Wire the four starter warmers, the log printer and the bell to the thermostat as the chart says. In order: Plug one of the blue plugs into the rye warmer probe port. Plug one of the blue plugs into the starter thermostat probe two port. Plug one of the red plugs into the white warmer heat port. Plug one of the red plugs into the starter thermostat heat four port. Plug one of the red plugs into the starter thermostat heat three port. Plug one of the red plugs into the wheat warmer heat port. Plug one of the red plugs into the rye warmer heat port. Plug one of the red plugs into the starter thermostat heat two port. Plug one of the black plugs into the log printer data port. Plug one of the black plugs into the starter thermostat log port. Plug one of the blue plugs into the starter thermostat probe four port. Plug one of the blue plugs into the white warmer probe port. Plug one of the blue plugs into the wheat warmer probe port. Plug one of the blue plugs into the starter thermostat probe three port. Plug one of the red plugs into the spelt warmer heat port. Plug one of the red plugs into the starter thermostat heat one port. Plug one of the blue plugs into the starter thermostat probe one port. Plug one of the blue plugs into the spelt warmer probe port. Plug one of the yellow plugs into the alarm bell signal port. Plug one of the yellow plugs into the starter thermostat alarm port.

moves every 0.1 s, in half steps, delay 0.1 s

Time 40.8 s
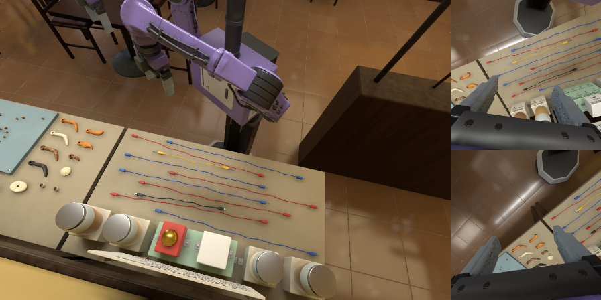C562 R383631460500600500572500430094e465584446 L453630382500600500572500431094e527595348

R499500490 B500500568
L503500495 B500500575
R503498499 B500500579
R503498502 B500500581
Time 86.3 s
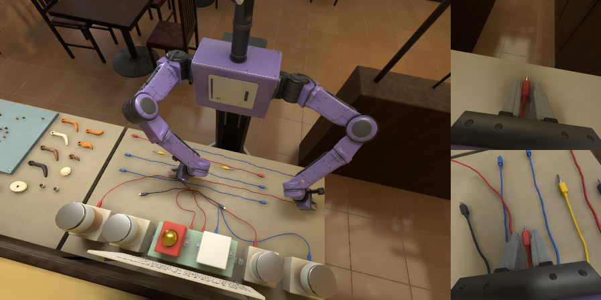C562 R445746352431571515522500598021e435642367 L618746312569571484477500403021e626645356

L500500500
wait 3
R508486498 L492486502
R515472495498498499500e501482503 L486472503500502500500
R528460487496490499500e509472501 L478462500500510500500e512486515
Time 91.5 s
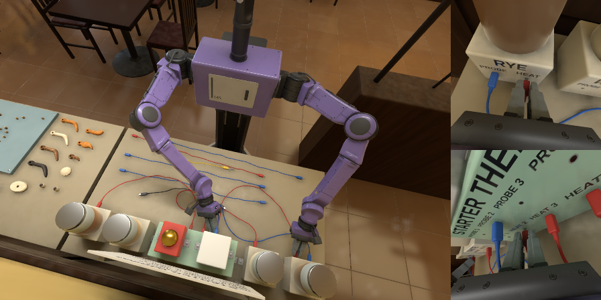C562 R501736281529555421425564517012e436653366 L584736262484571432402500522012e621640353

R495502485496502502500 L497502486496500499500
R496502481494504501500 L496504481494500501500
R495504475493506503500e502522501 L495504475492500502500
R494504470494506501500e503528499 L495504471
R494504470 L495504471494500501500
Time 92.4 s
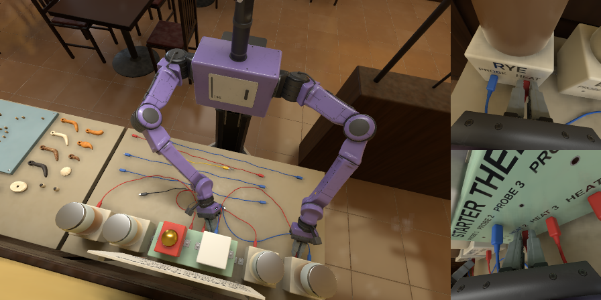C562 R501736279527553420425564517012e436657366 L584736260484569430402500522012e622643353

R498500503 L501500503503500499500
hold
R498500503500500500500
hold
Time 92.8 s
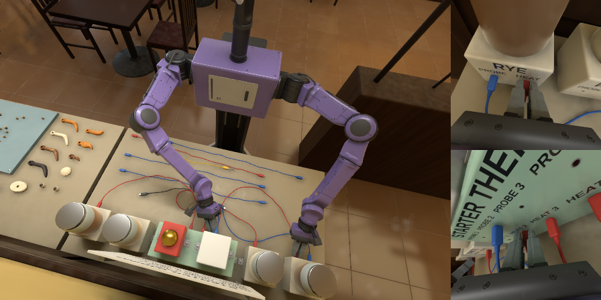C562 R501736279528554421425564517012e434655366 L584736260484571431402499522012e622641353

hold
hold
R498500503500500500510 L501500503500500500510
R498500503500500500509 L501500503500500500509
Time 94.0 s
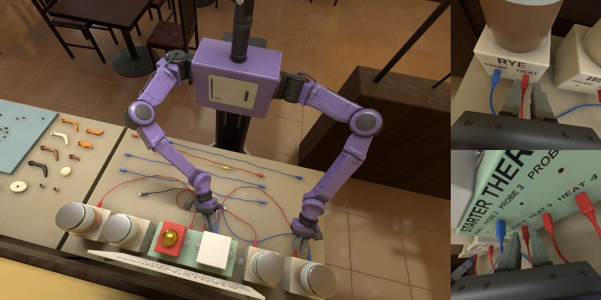C562 R498733285527555421425564519021e431652368 L584732266486571431402500519021e625637356

R423474559523528513500 L434478572500456500500
R408480557525532514500 L416488574500450500500
R399484556527532513500 L406492575500448500500e436496448
R395490555528532511500 L400498573501448498500e411496435
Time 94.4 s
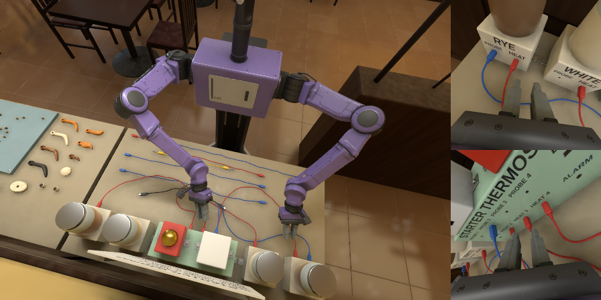C562 R486728295511565425426556537021e427639371 L575728277503571429400499495021e625635357

R393492554529532510500e478438531 L397500569501448498500
R394494552529532510500e479444532 L397506566501448498500
R395496551531532508500e478450533 L396508564500448500500
R393498550531530508500e477454535 L395510562500448500500
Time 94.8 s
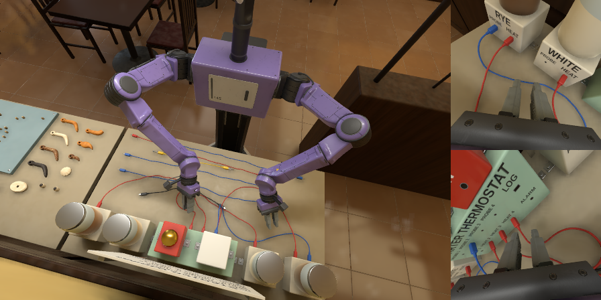C562 R470727303495576435431544557021e423629376 L559728288523571433406500467021e609635346

R393498550530530505500e474460536 L394510560500448500500
R394500552531528504500e471468536 L393512557500448500500
R392502551531528501500e468474539 L395514555500448500500
R392504551532528499500e463482538 L393516554500448500500
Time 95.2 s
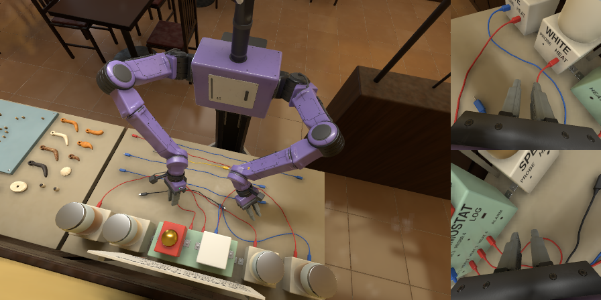C562 R453727311484585450441532574021e419623381 L542730297542571443419499441021e586636339

R392506549530528498500e460490539 L392518551500448500500
R390508548530526498500e458498539 L391518546500448500500
R391512546529526495500e456508538 L393522543502450501500
R394514541528524494500e456516534 L396522535502450501500
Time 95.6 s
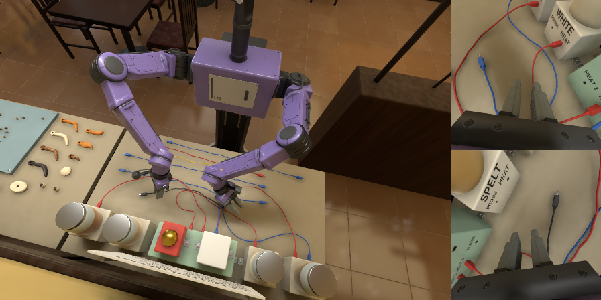C562 R435728319479592467453520586021e413620388 L525733305557570457440499420021e562641339

R402516534529524493500e461522527 L403524527502450501500
R415518523527524491500 L418524516500448500500
R429516513525524490500 L432522506500450500500
R450512503521520490500 L452516500499456502500
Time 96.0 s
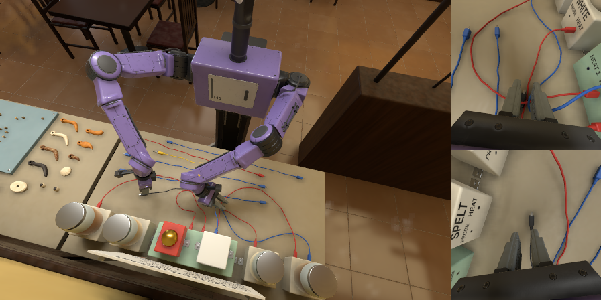C562 R420730325480597485466508594021e406623393 L510737310567570475465500406021e542652346

R467510500517516492500 L468510498499466502500
L485504497499480502500
R493502500 L494502498499490502500
hold
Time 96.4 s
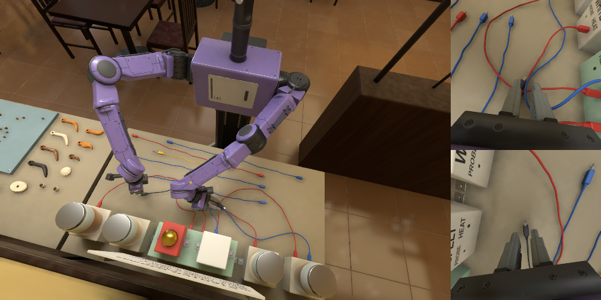C562 R414732325483598495474500597021e405627392 L504738309570570488483500401021e532664354

hold
hold
L497500505500516500500e513488484
L491502513500530500500
L486504522500542500500e529466474
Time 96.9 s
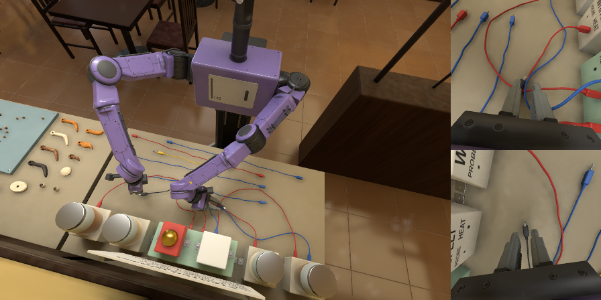C562 R414732325483598495474500597021e405627392 L504738309570571487483500402021e532664354

L485508526500546500500e527468477
L486516525500544500500
L489524521502540501500
L493528514500526500500
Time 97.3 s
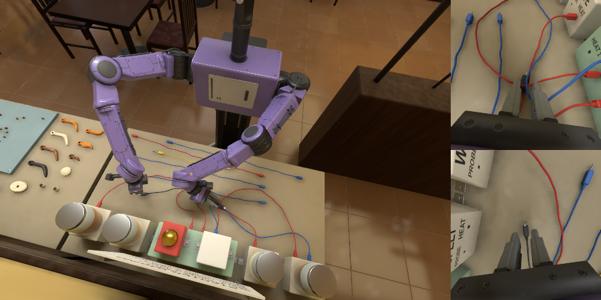C562 R414732325483598495474500597021e405627392 L502740313565570471459500409021e536659350

L497528508
L503522502
L509516497
L518510490
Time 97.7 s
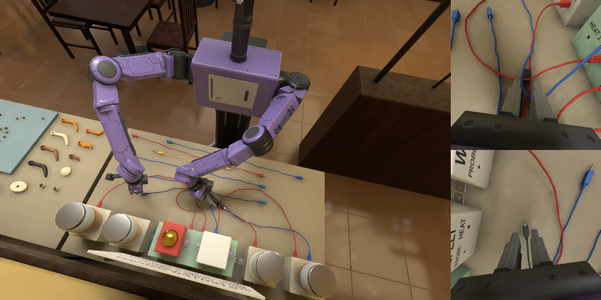C562 R414732325483598495474500597021e405627392 L501744314561570464449499414021e537660350

L526504486
L531502482
L530500484
L522500488
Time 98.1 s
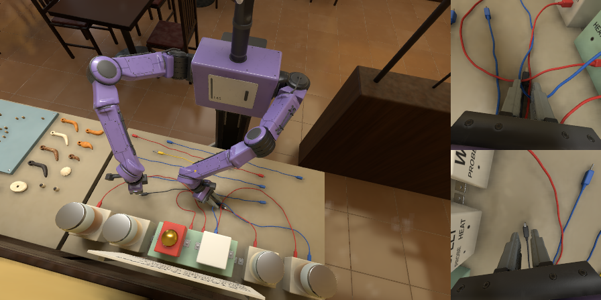C562 R414732325483598495474500597021e405627392 L505745313561570464449500414021e539659348

hold
hold
L501500498500500500490
L501500498500500500490
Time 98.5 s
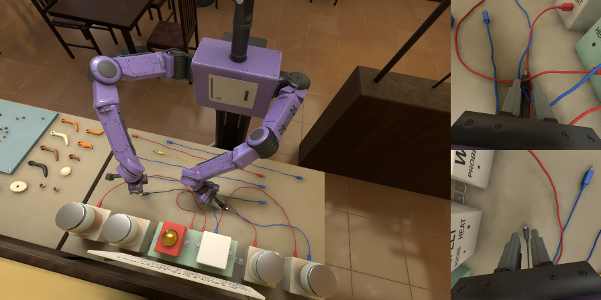C562 R414732325483598495474500597021e405627392 L507745311561571464449500414021e541658347

L501500498500500500494
L500500500500500500494
hold
hold
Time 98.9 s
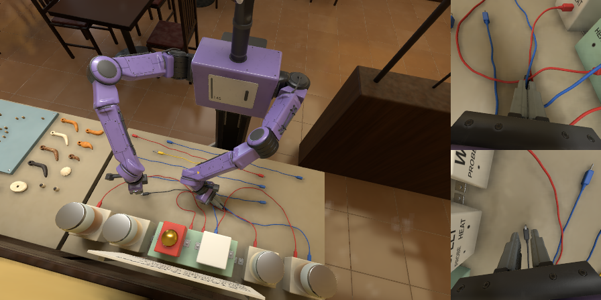C562 R414732325483598495474500597021e405627392 L507745311561570464449500414005e541658347

hold
L500502500500502500490
hold
hold
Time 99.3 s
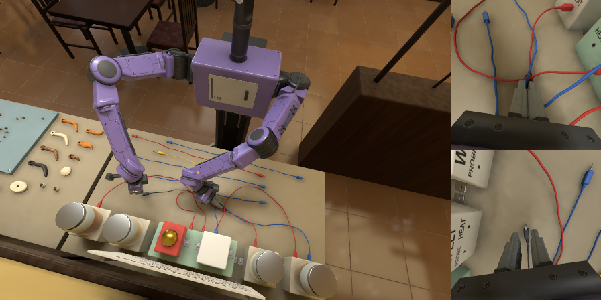C562 R414732325483598495474500597021e405627392 L507745311561570464449500414005e541658347

L500500500502500501500
hold
hold
hold
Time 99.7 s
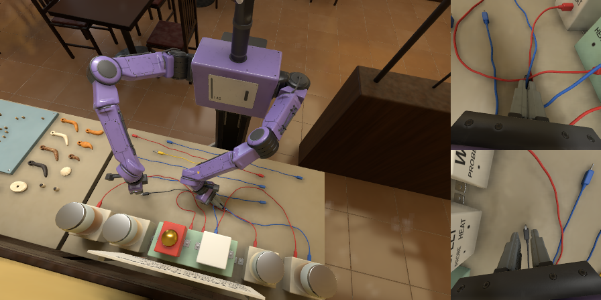C562 R414732325483598495474500597021e405627392 L507745311561571464449500414005e541658347

L500500500500500500516
hold
hold
hold
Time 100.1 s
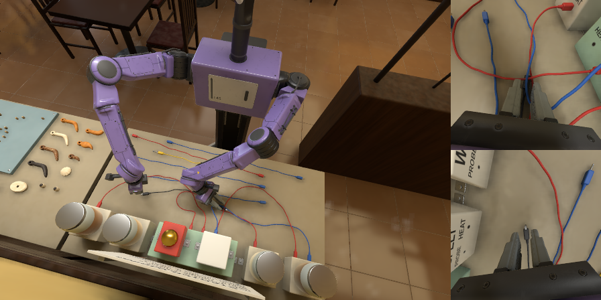C562 R414732325483598495474500597021e405627392 L507745311561571464449500414021e541658347

L500488500e505498496
L496466502
R503502499498500506500 L496454502503500507500
R504504501495502518500 L497454501509500515500
R511508502492504531500 L503464499516500527500
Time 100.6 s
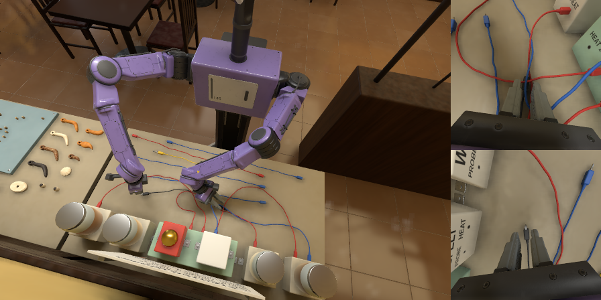C562 R414732325483598495474500597021e405627392 L507741311560571464449500414021e542655346

R514512500491506539500 L507470497520500535500
R519516500490508544500 L510474495523500539500e594472466
R519516500489508546500 L509474494524500540500
R518518502489508546500e594498437 L509474494524500540500
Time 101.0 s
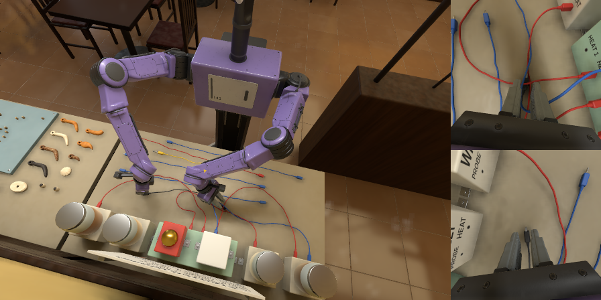C562 R416734325465593492477500597021e414623385 L507736311548583471449500414021e553648341

R515518503489506546500e597508439 L509472494524500540500
R513516502490506544500e595520443 L508474495523500539500
R512514500491506542500 L508480495521498538500
R508508498493504533500 L508486495516498530500
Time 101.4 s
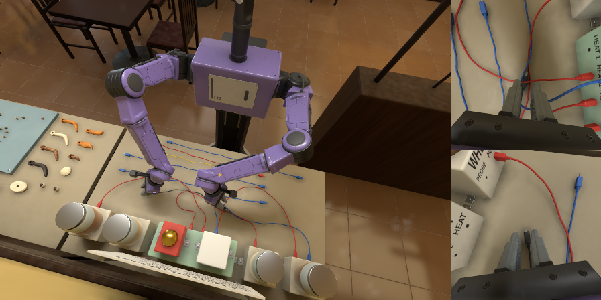C562 R418737325442581489481500598021e429623375 L509731310528595483449500414021e569646338

R504504501496502521500
L501496498505500508500
hold
hold
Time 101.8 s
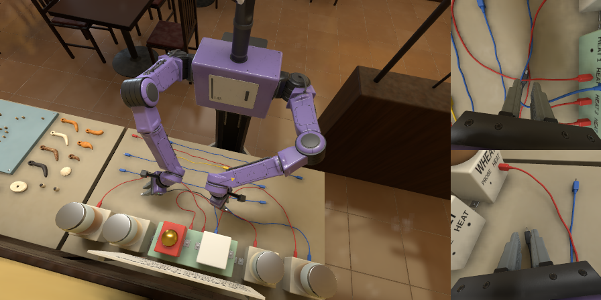C562 R420738325431571488483500598021e439626370 L510730309515598491449500414021e577647337

hold
R498510499502504501500
R494520498502506501500
R489532498
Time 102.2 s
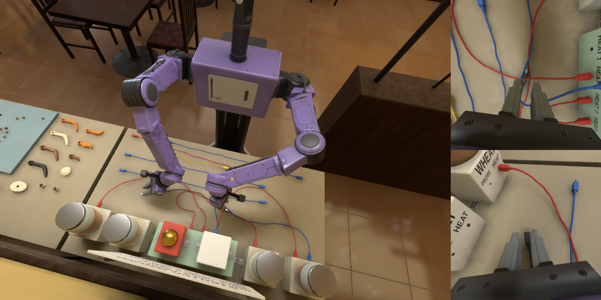C562 R419738325430571488483500599021e439626370 L509729310515598491449500414021e577647337

R488540500500504500500
R491538499 L499500502
R496530499
R500516500
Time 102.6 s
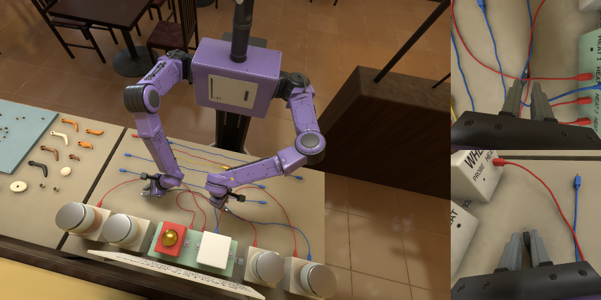C562 R418744325430571490486500599021e440632368 L509730310515598491449500414021e577647337

R502508501
L500500500
R500500500500500500479
R500500500
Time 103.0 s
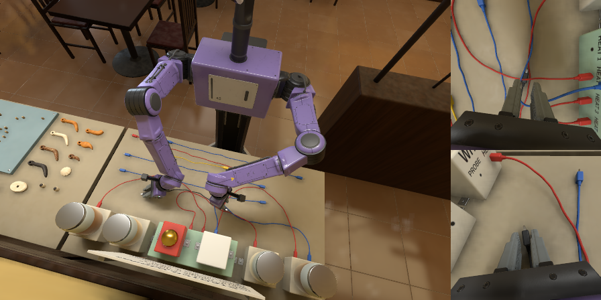C562 R418746325430571490486500599021e440633367 L509730310515598491449500414021e577647337

hold
hold
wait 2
R508486503e495490504
R514472504 L499500502
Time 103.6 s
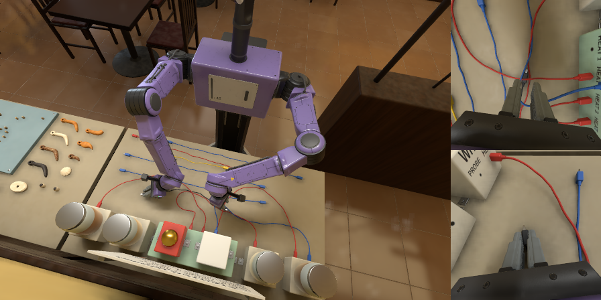C562 R418746325430571490486500599012e440633367 L509730310515598491449500414021e577647337

R521456516500500493500 L495500504498502496500
R519450534503500485500 L489502510495502490500
R510452557503500478500 L478502519489504483500
R501460575505500474500e438430555 L467504529487504480500e435496505
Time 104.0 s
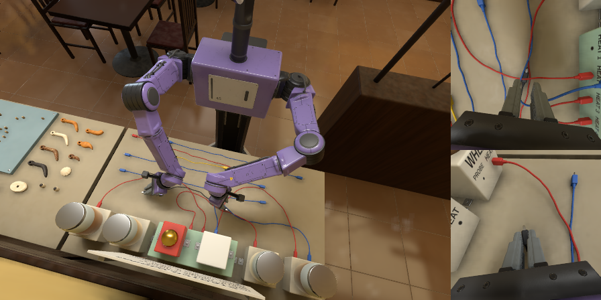C562 R420740327432572490486500599012e438628370 L509730310517598490449500414021e575647337

R494472589504502472500e428438563 L458504535487506480500e427498509
R492482595505502470500e422448568 L456506538488506478500e420500512
R493490598505502470500e421458573 L456506538487506480500e417500517
R493494598505500470500e421466577 L456508538485506478500e416500522
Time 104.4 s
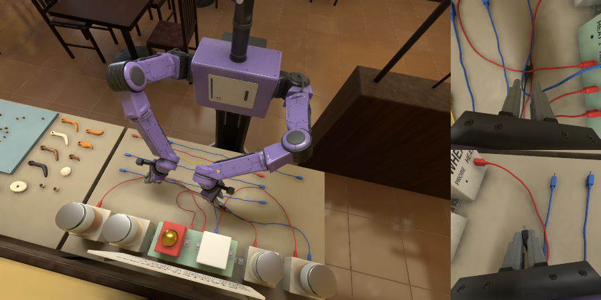C562 R420735339443582491486500599012e428617379 L503731315527595483446500416021e564646338

R490498599505500470500e420474582 L456508538485506478500e416504526
R489500600505500470500e421480587 L456510538485504478500
R486504598505500470500e421488592 L454512537487504480500
R484506594504500472500e424496598 L455514533487504480500
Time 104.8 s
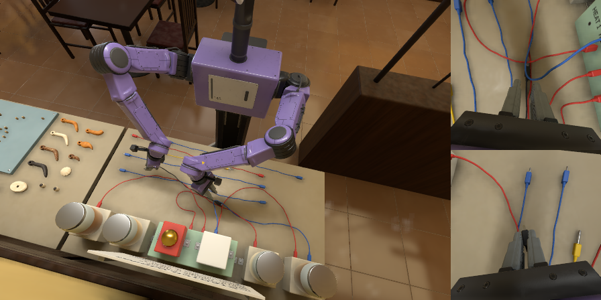C562 R419734355458590494486500599012e415612392 L496732321538589474444500417021e551646342

R477510586504500472500e429502602 L457516525486506481500
R473512573506500473500e437510600 L460514517484506480500e430536541
R475512553505500474500 L467512510486506481500e447538537
R480510535505500477500 L477510506488504485500e463538528
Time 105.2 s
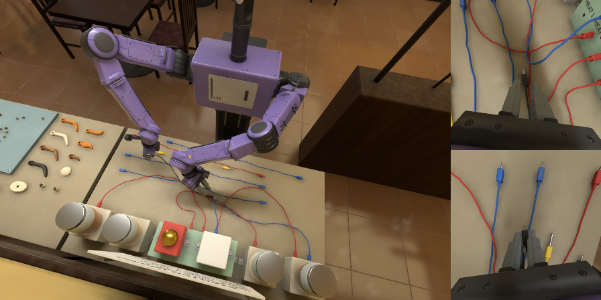C562 R415735369473596496486501599012e404611408 L489734325547582467442500419021e538650349

R487506516 L487506501492504490500
R494502506
hold
hold
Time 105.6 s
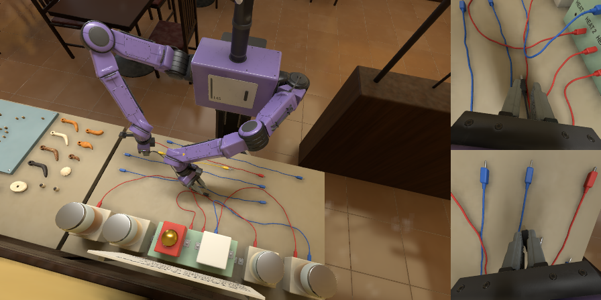C562 R412736374483598498486500599012e399613417 L486736326552577462440500420021e532655352

hold
hold
Le505512496
Le515530491
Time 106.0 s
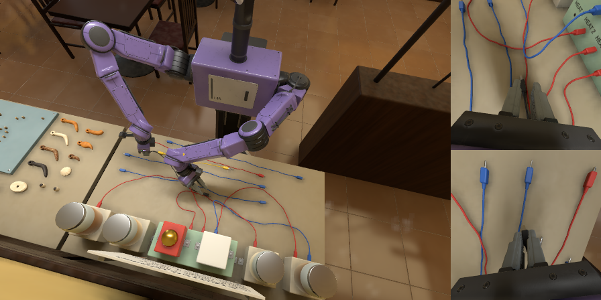C562 R412736374483598498486500599012e399613417 L486736326552576461440500420021e532655353

L502500501e525550488
Le527564489
L503502499e526566493
L507510497496490495500e506560509
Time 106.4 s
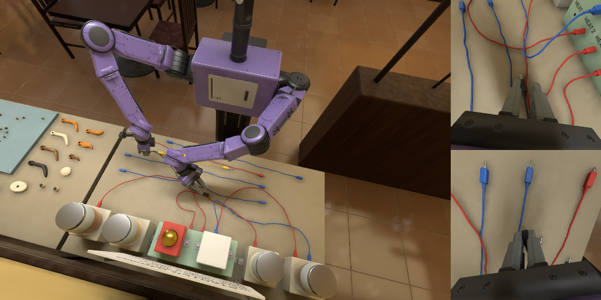C562 R412736374483598498486500599012e399613417 L486735326551577461440500420021e535661351

L513522494492482490500e486546522
L516534494492478487500e472538532
L515544495493482488500e474534533
L511542498495488492500
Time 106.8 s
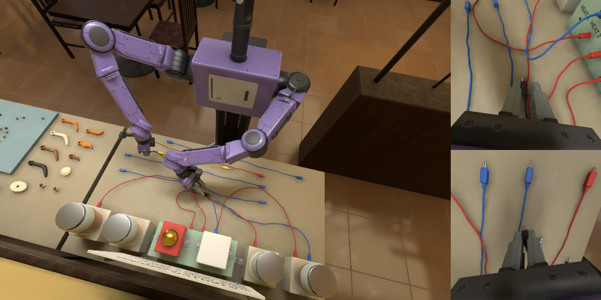C562 R412736374483598498486500599012e399613417 L488738325557573463446500416021e535670353

L508536498
L506522499
hold
L500504500
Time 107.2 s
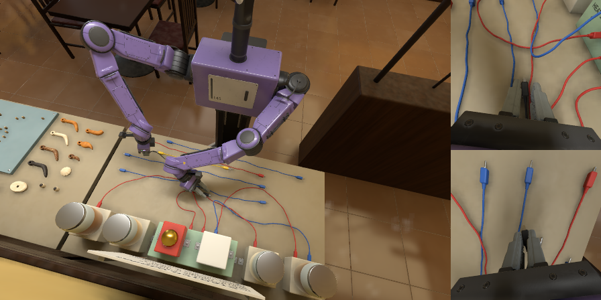C562 R412736374483598498486500599012e399613417 L489744325562571465451500413021e532674357

L500502500499500502479
hold
hold
hold
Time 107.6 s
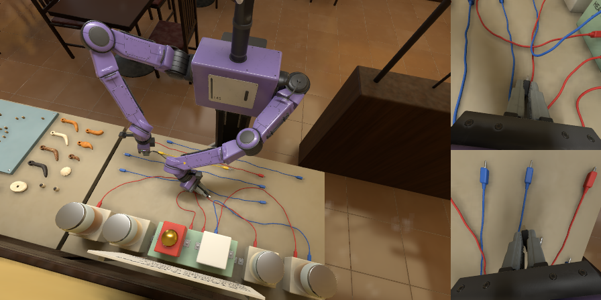C562 R412736374483598498486500599012e399613417 L489745325561571465450500413012e532674357

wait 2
L493488503
R500500500498500499500 L488474507500502500500
R502498494493498500500 L486464507495506504500
R505494489487498501500 L490460505489512510500
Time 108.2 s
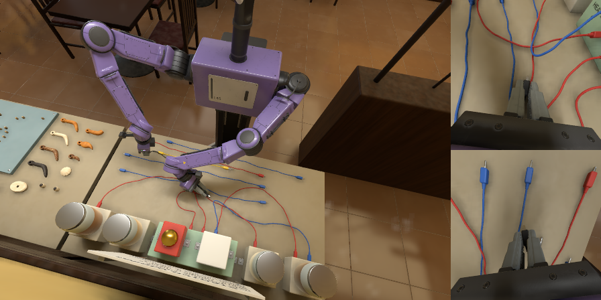C562 R412736374483598498486500599012e399613417 L488743325561571465450500413012e532674357

R514490475479496503500 L495458497484518518500e548468455
R521484461473494501500 L503452488481524526500
R531480441469492499500 L509450479481526533500
R537476426469492496500 L512450474481526536500
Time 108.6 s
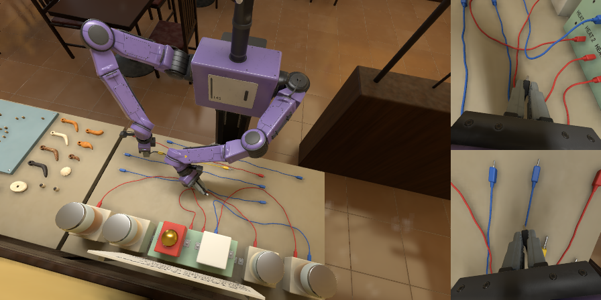C562 R414735371482598488484509598012e398613419 L487737326552573454443489418012e538668351

R543472413468492494500e483526503 L516452472485526538500
R545470405468492491500e484528499 L518454469488526540500
R549470400469490489500e483534493 L520454465491524542500
R552470398469490489500 L521456464493522543500
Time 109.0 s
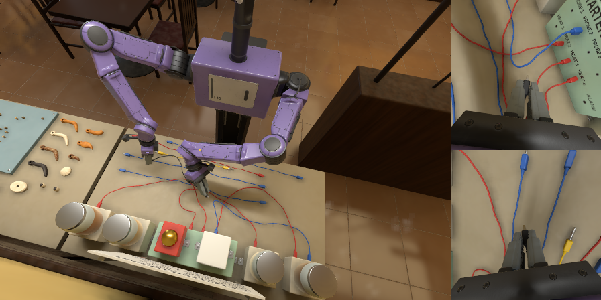C562 R420731358485595471480526595012e396616419 L489729321528576442436469429012e553662342

R554472399470490487500 L522456462494522542500e623500480
R554474399468490486500 L524458463494522542500
R554476399468490486500 L524460463494520539500
R557478399467490485500 L525462462494520539500
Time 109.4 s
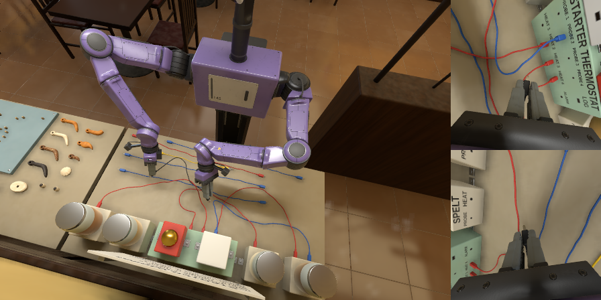C562 R428727341493589455477542588012e395621415 L492722315502578437438452438012e573662338

R559482400467490485500 L525464462490518537500
R560484401467490485500 L525464459490518537500
R562488402465488487500 L525466459487518535500
R564490403463488488500 L526466457484518532500e595508526
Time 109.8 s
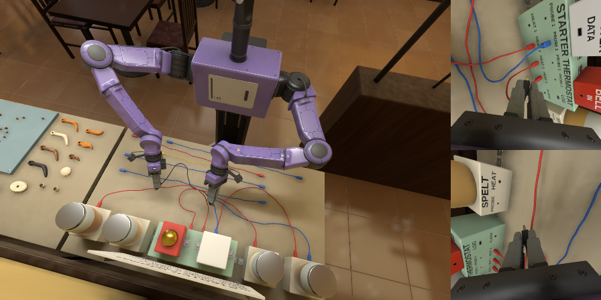C562 R437724325502580440476559577012e394628409 L496716309479573435443437447012e590661338

R564492406463486488500 L526470457482520531500
R562494409461486486500 L526472457479518529500
R551496426465488487500e496580476 L521478461481518526500
R542500444470488487500e490588493 L518482469481514521500
